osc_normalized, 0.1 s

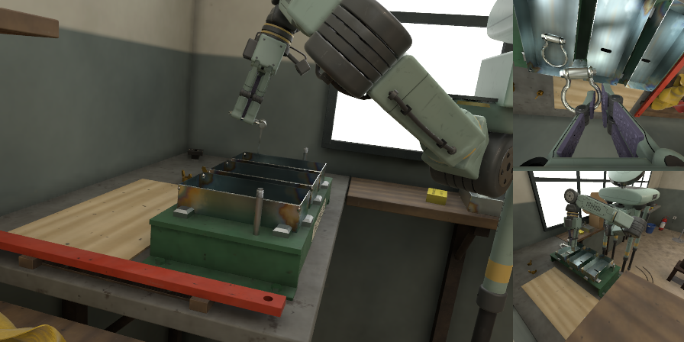R 648 -13 217, 26 17 -95, -26 96 10, 10. Base. Camera 405 762 289, 25 -94 -23, -96 -28 9

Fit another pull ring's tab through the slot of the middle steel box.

[-0.013, 0.095, -0.084, 0.006, -0.021, -0.120, 0.99, 0.000, 0.000, 0.000]
